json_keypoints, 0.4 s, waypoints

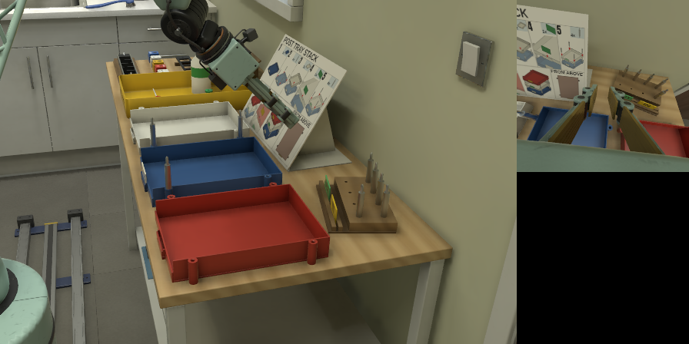R 432 -679 187, 4 -70 -72, -100 -4 -1, 30. Base. Camera -781 -263 668, 86 -25 -44, -27 -96 2
{"arm": {"points": [427.4, -595.3, 272.8, 456.9, -677.8, 187.2, 407.4, -680.0, 186.5]}, "base": [0.0, 0.0, 0.000]}

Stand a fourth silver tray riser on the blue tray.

{"arm": {"points": [293.3, -641.2, 254.0, 307.5, -726.8, 167.5, 258.4, -720.8, 167.6]}}
